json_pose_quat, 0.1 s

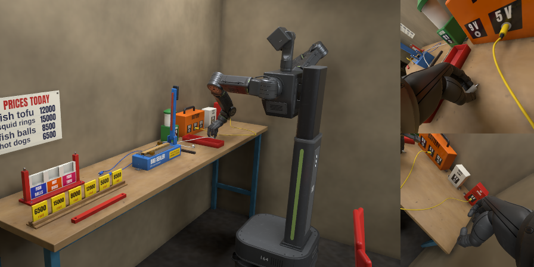R 319 -447 211, 0 0 -100, 98 18 0, 17, tips 14 19 90, 14 60 91, 5 37 62, -8 34 55, -18 33 50. L 473 17 12, 4 -3 -100, -55 -84 0, 12, tips 13 -25 105, 20 -51 105, 6 -48 105, -8 -34 56, -18 -33 50. Base. Camera -554 1970 627, 48 -84 -26, -86 -50 4
{"right": {"position": [0.319, -0.447, 0.211], "rotation": [0.001, 0.642, 0.767, 0.000], "gripper": 0.017, "thumb": [0.014, 0.019, 0.090], "index": [0.014, 0.060, 0.091], "middle": [0.005, 0.037, 0.062], "ring": [-0.008, 0.034, 0.055], "little": [-0.018, 0.033, 0.050]}, "left": {"position": [0.473, 0.017, 0.012], "rotation": [0.009, 0.958, -0.286, 0.026], "gripper": 0.012, "thumb": [0.013, -0.025, 0.105], "index": [0.020, -0.051, 0.105], "middle": [0.006, -0.048, 0.105], "ring": [-0.008, -0.034, 0.056], "little": [-0.018, -0.033, 0.050]}, "base": [0.000, 0.000, 0.000]}

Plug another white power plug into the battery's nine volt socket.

{"right": {"position": [0.319, -0.448, 0.211], "thumb": [0.014, 0.018, 0.090], "index": [0.015, 0.060, 0.091], "ring": [-0.008, 0.034, 0.056], "little": [-0.018, 0.033, 0.049]}, "left": {"position": [0.472, 0.016, 0.011], "rotation": [0.010, 0.958, -0.286, 0.025], "gripper": 0.000, "thumb": [0.015, -0.047, 0.097], "index": [0.018, -0.040, 0.102], "middle": [0.005, -0.042, 0.102], "ring": [-0.008, -0.034, 0.054], "little": [-0.017, -0.033, 0.049]}}
